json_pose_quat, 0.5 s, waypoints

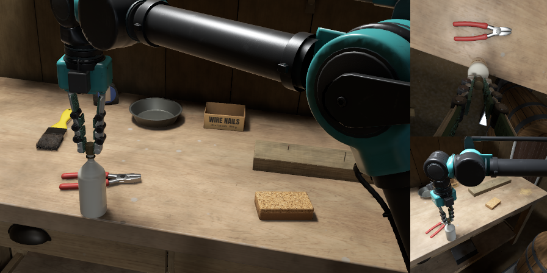R 599 600 1038, 0 0 -100, 13 -99 0, 17. Camera -122 269 1467, 87 14 -47, 19 -98 6
{"arm": {"position": [0.599, 0.600, 1.038], "rotation": [0.001, -0.998, -0.066, -0.001], "gripper": 0.017}}

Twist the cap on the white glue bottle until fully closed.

{"arm": {"position": [0.598, 0.600, 1.029], "rotation": [0.000, -1.000, 0.026, -0.002], "gripper": 0.000}}
